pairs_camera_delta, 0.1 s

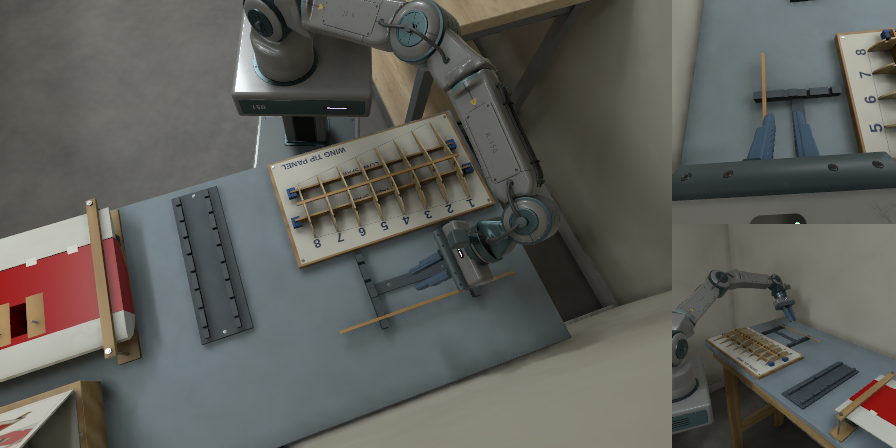R 155 99 764, -63 48 61, -32 -88 35, 20. Base. Camera 853, -1 -37 -93

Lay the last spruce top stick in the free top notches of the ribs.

position x=+8 y=+27 z=-12 rotation rx=-0.7 ry=-0.5 rz=+0.3 | base forward=+0 left=+0 turn_left=+0.0
